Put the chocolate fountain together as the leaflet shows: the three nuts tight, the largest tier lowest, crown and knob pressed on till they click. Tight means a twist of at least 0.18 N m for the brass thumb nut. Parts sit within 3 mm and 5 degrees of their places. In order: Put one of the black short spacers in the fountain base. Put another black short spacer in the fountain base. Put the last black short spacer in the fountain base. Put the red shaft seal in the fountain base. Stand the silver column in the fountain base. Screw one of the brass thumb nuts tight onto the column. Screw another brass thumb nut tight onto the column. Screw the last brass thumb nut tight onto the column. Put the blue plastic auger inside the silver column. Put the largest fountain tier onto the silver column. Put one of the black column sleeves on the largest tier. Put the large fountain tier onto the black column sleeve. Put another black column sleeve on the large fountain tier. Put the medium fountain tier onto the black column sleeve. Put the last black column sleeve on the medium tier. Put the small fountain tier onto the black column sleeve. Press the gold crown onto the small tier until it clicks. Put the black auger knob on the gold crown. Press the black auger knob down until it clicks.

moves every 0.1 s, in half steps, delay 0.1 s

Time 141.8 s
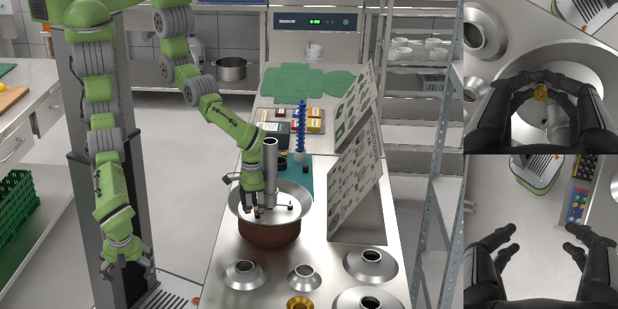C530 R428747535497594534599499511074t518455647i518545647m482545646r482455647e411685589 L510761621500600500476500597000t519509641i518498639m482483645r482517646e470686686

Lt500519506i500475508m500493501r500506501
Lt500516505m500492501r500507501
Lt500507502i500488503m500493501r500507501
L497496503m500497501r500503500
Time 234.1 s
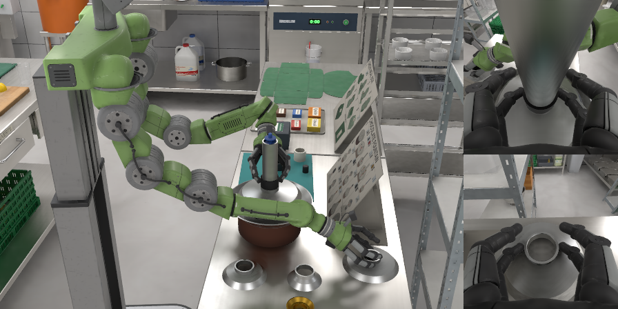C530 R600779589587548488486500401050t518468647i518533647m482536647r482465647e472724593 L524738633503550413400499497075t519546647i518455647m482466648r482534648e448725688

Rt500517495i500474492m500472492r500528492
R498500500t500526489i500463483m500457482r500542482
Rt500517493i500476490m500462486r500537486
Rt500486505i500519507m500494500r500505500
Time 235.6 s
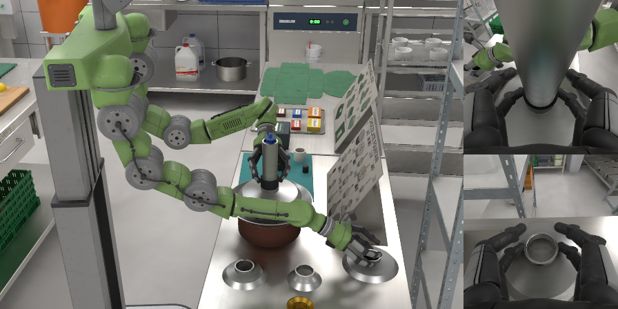C530 R600779589587548488486500401042t518471647i518529647m482535647r482466647e472724593 L524737633503550413400499497075t519546647i518455647m482466648r482534648e448725688

R498476500m500481496r500517497 Lm500501500r500499500
R496450500m500481496r500518496 L498496500t500501500i500499500m500499500r500501500
R490428499500502498500m500480495r500519496 Lt500502500i500498500m500498500r500501500
R479414494m500479495r500520495 Lt500503500i500497500m500498500r500501500
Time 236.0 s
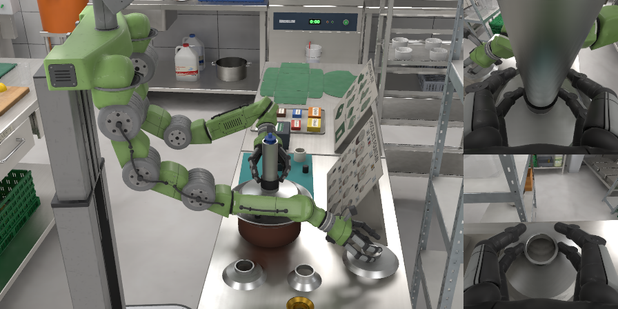C530 R599770589587548487486500401042t518471647i518529647m482534647r482466647e469722592 L525737633503550413400499497076t519546647i518454647m482464648r482536648e448725688

R463402488m500478495r500521495 L498496502t500504500i500496500m500497500r500502500
R453396487r500522495 L497492510t500505500i500495500m500492499r500508499
R449396489500502500500m500477494r500523494 L496486520t500502500i500497500m500488499r500512499
R448394493m500476494r500524494 L496480542t500499500i500500499
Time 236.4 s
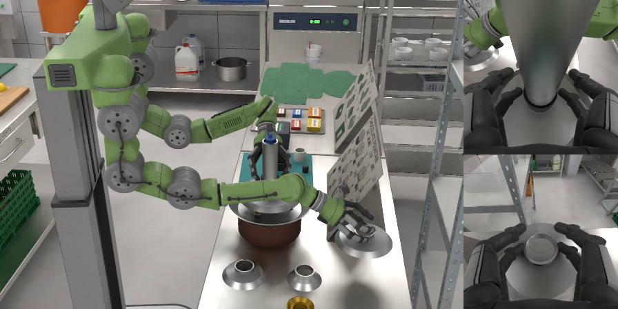C530 R589749586587548487485500401042t518471647i518529647m482534647r482466647e458720591 L525736635503550413400499497086t519551647i518449647m482457647r482543647e448725689

R448394501500504500500m500475493 L495476570t500497500i500503500r500505499
R445398509r500525493 L495486588
R444398515500504500500m500474493r500526493 L498502596500498498500e507496527
R444398517m500473492r500527492 L500522600m500500499
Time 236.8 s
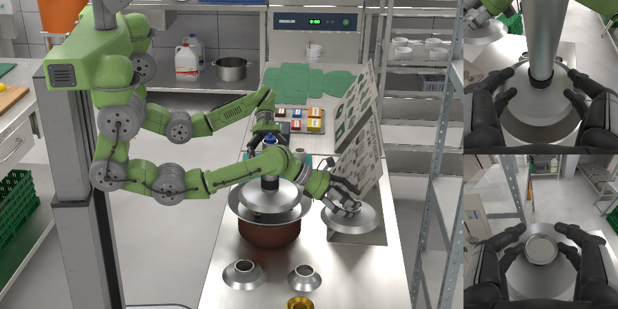C530 R579730587586548486483500401042t518471647i518529647m482534647r482466647e451717591 L524733650503550413400500496081t519548647i518452647m482452647r482548647e448722692

R442400520500504500500m500472492r500528492 L504542605500498500500
R439404524500504500500e485490509 L506554605500498500500e510496519
R439404526500504500500m500471491r500529491 L508560605500498500500e520502538
R439406530500504500500m500470491r500530491 L508562603502496500500
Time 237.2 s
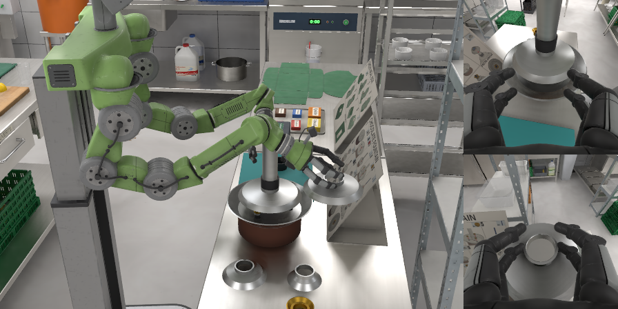C530 R565707593586548483481500402042t518471647i518529647m482534647r482466647e444713593 L526744676505549413400500494080t519548647i518452647m482452646r482548647e452722701

R436408536500506502500 L508562603502496500500
R434412542500506502500m500469490r500531490 L506562601502496500500
R431418545500506500500m500468490r500532490 L506564601
R431424549500506500500m500467489r500533489 L505566591502496500500
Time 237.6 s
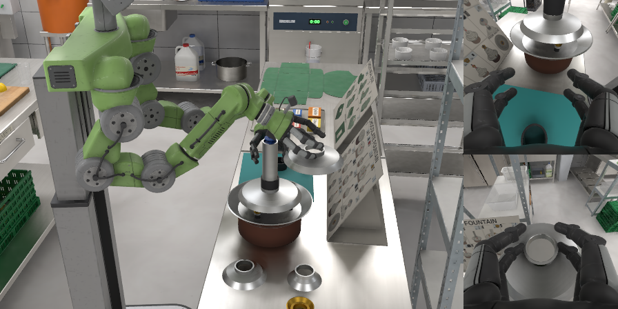C530 R551688602585548480477500403042t518471647i518529647m482534647r482466647e442709596 L529758698507549413400500492080t519548647i518452647m482452646r482548647e458721712

R430430557500506500500 L505564575
R431446569500508500500m500466488r500534488 L501558550
R430466579502510500500m500465488 L500544522504498498500
R433488584502512500500r500535488 L498528504
